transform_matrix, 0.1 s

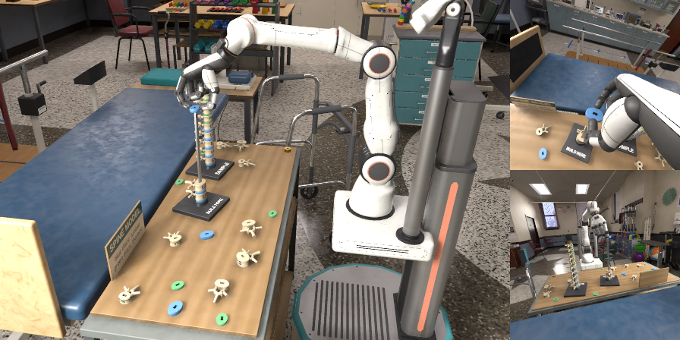R 653 111 373, 5 34 -94, 97 -25 -4, 15, tips 25 40 154, 25 90 156, 9 64 89, -14 61 79, -31 59 72. Base. Camera 225 1431 903, 15 -87 -48, -98 -18 0
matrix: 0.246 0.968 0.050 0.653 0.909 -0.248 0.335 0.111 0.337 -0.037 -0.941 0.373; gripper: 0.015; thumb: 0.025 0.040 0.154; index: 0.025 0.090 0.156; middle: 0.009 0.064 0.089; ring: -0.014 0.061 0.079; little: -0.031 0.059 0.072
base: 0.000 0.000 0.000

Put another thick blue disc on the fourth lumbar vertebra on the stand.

matrix: 0.247 0.968 0.049 0.653 0.909 -0.249 0.335 0.111 0.336 -0.038 -0.941 0.363; gripper: 0.001; thumb: 0.025 0.045 0.153; index: 0.026 0.084 0.154; ring: -0.014 0.060 0.080; little: -0.030 0.059 0.073
